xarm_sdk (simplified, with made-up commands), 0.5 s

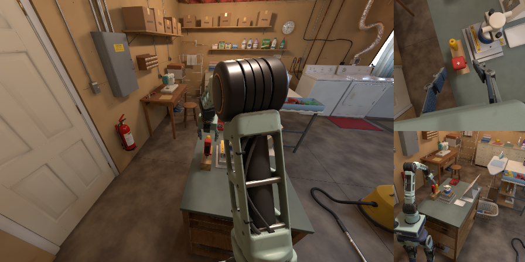R 625 -17 264, 36 -12 -93, -31 -95 1, 78. Base. Camera 9 125 741, 82 -10 -56, -12 -99 0
arm.set_servo_cartesian([624.5, -16.8, 264.5, 179.5, -22.2, -18.0])
arm.set_gripper_position(478)
base.move(0.0, 0.0, 0.0)

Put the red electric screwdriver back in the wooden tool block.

arm.set_servo_cartesian([599.8, -16.4, 285.9, 179.5, -22.0, -18.0])
base.move(-0.2, -0.1, 0.0)
